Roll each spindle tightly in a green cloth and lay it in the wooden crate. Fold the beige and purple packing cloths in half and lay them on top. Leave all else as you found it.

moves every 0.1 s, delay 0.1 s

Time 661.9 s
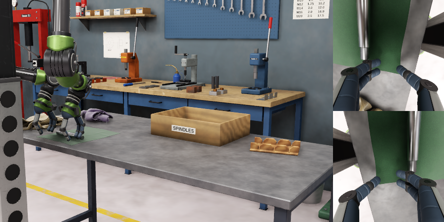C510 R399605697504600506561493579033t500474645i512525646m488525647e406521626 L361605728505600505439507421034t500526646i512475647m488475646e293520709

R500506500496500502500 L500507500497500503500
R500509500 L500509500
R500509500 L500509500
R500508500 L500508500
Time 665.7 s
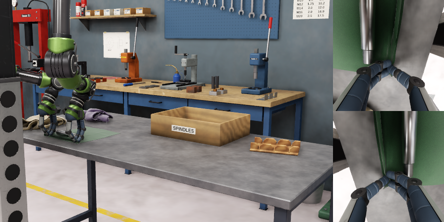C510 R402609701502600503561497579000t500493645i512504647m488504647e405523633 L363609731502600502438503421000t500506645i512497647m488495647e299522710

R500497499502500499500 L500496500
R500494499502500498500 L500493500503500498500
R500491499503500498500 L499491500503500498500
R500491499502500498500 L499492500503500498500
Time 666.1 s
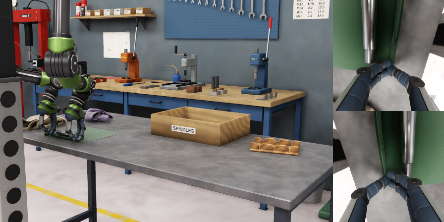C510 R402608701503600504561495579000t500493645i512504647m488504647e405522632 L363608731503600503439505421000t500506645i512498647m488495647e298522710

R500493500502500498500 L499494500
R500496500 L500496500
hold
hold
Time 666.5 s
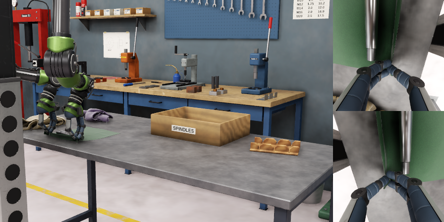C510 R402606701505600506561492579000t500493645i512504647m488504647e405522630 L363606731505600506439508421000t500506645i512498647m488495647e296521710

hold
hold
R501496500501500499500 L499495499502500499500
R502493501503500499500 L499491499503500497500
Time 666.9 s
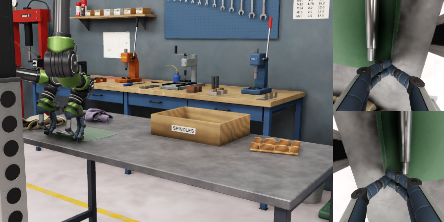C510 R402606701505600506561492579000t500493645i512504647m488504647e405522629 L363606731505600506439508421000t500506645i512498647m488495647e296521710

R503489503504500498500 L500485500505501496500
R504488505504500497500 L501483502506501496500
R505487507504500497500 L504481505506500495500
R507487509504500497500 L506481508506500495500
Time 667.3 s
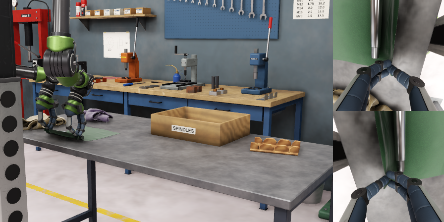C510 R403602702508599510561487578000t500493645i512504647m488504647e405521628 L364601731509599511439514422000t500506645i512498647m488495647e293520709

R510489511503500497500 L510483513505500496500
R512492514 L514486518504500497500
R513496516 L517494521
R513501517500500500500 L518501522500500500500
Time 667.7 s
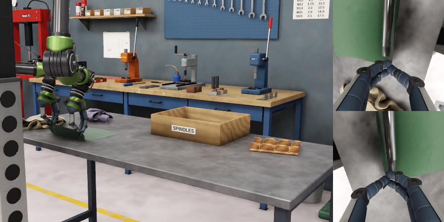C510 R406599706510599513561483578000t500493645i512504647m488504647e405521628 L367596736513598516440521423000t500505645i512498647m488495647e292520708

R513506515499500501500 L516510521497500502500
R512509515498500502500 L515515520495500504500
R510511512496500503500 L512519516494500505500
R508512510496500503500 L510521513494500506500
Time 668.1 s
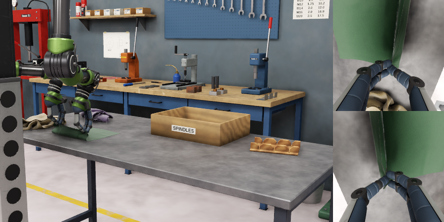C510 R410601711509599512561485578000t500493645i512504647m488504647e404523634 L373599743511599513439517423000t500505645i512498647m488495647e300522710

R506512507496500503500 L507521509494500505500
R505510505497500502500 L505519506494500505500
R503508504498500502500 L502516503495500504500
R502506502498500501500 L501512501497500503500
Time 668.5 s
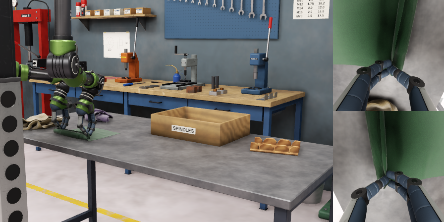C510 R412605714506600508561490578000t500493645i512504647m488504647e405524641 L375606746505600506438508422000t500505645i512498647m488495647e310524714

R501505501 L500507500498500502500
L499503500
hold
hold
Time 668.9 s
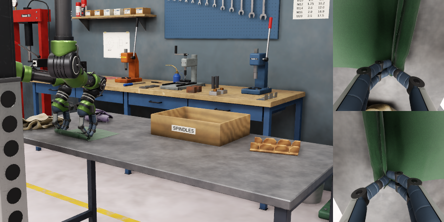C510 R413606715505600506561492579000t500493645i512504647m488504647e405524644 L375608746503600503438505421000t500505645i512498647m488495647e314524716

hold
R500500499t500520489i500486492 L500500500501500499500t500480489i500517491
R500501500t500512493i500493495m500491494 L500500501502500499500t500489493i500508495m500508495
R502502502t500496498i500508499m500507498 L501500502t500505498i500492498m500493498
R503503503t500484500i500517500m500517499 L502500503t500517500i500481500m500483500
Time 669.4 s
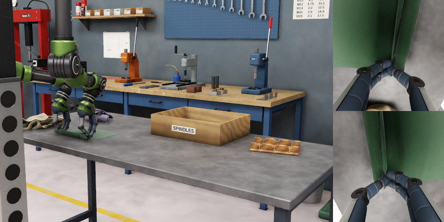C510 R413606715505600506561492579000t500493645i512504646m488505647e405524644 L375608746504600504438505421000t500505645i512498647m488495647e314524716

R505504506500500501500t500481501i500519501m500519500 L504499505t500520501i500479500m500481501
R506504509499500501500t500481502m500515501 L506499507t500518502
R508504511t500486502i500507501m500507501 L507499508t500512500i500493500m500494500
R509503512t500490501i500502500 L507500509t500507500
